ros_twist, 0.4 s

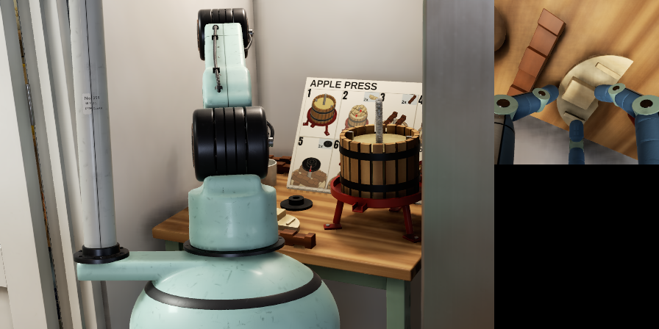R 619 104 777, 0 -1 -100, -92 39 0, 48, tips 0 -32 147, 28 16 147, -28 16 147. Base. Camera -1304 -189 1423, 95 12 -30, 11 -99 -6

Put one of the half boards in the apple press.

twist: {linear: {x: 0.001, y: -0.001, z: -0.049}, angular: {x: 0.00, y: 0.00, z: 0.00}}
gripper: {position: 0.026}
thumb: {thumb_x: 0.000, thumb_y: 0.025, thumb_z: 0.000}
index: {index_x: -0.021, index_y: -0.011, index_z: 0.001}
middle: {middle_x: 0.022, middle_y: -0.011, middle_z: 0.000}
cmd_vel: {linear: {x: 0.000, y: 0.000}, angular: {z: 0.000}}
